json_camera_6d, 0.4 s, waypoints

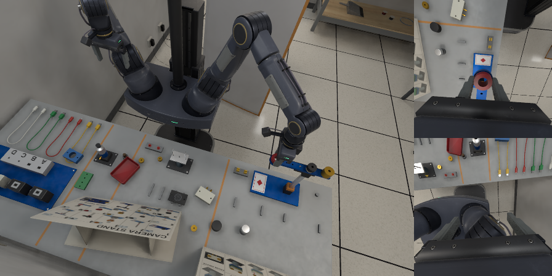R -379 -311 928, -7 53 84, -95 -29 10, 110. L 261 74 847, -8 53 85, 29 -80 52, 40. Base. Camera 1002, 7 -53 -85
{"right": {"position": [-0.379, -0.311, 0.928], "rotation": [-0.298, 0.797, -0.525, -0.952, -0.288, 0.103], "gripper": 0.110}, "left": {"position": [0.261, 0.074, 0.847], "rotation": [-0.955, -0.283, 0.089, 0.286, -0.803, 0.523], "gripper": 0.040}, "base": [0.000, 0.000, 0.000]}

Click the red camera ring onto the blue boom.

{"right": {"position": [-0.379, -0.311, 0.928], "rotation": [-0.299, 0.799, -0.522, -0.952, -0.290, 0.101], "gripper": 0.110}, "left": {"position": [0.262, 0.074, 0.848], "rotation": [-0.956, -0.280, 0.092, 0.286, -0.803, 0.523], "gripper": 0.036}, "base": [0.000, 0.000, 0.001]}
